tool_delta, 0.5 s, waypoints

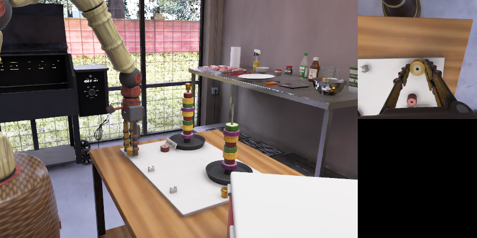R -176 447 1090, -1 100 -1, -51 0 86, 42. Camera 487, 0 29 96, 100 -1 0

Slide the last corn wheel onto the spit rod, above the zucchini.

R433397358500500500493
